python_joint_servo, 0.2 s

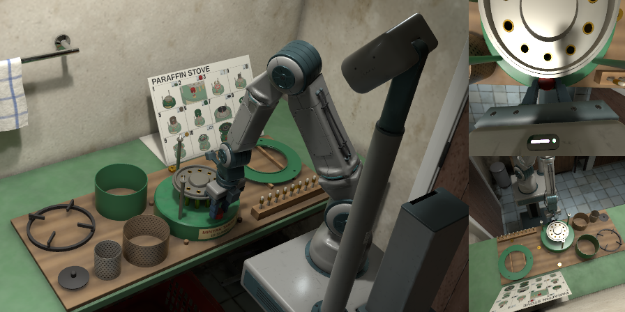R joints -36 27 -16 138 29 10 -14, 403 126 105, 14 1 -99, 13 -99 1, 33. Torso joints 574. Base. Camera -630 977 1253, 62 -53 -58, -58 -81 12
arm.servo_j([-0.632, 0.465, -0.285, 2.402, 0.506, 0.180, -0.244])
arm.gripper.move(0.033)
torso.move(0.574)
base.move(0.000, 0.000, 0.000)

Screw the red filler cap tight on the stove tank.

arm.servo_j([-0.909, 0.527, -0.549, 2.375, 0.662, 0.261, 0.204])
arm.gripper.move(0.029)
